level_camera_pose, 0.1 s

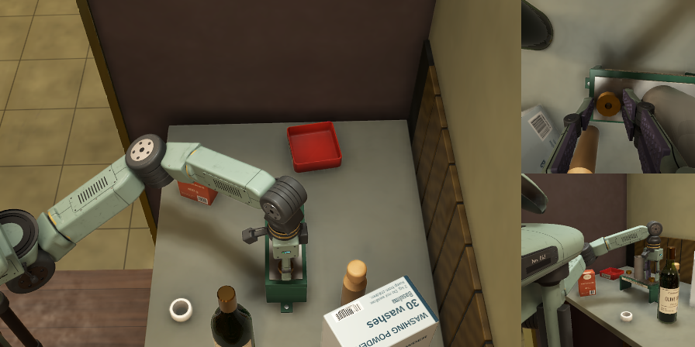R -1 1314 735, 0 100 0, -7 0 100, 41. Base. Camera 1442, -3 80 60, 100 4 0
R500829434500600500493500600041 B500500500

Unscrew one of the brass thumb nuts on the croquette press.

R500829434500600500531500595041
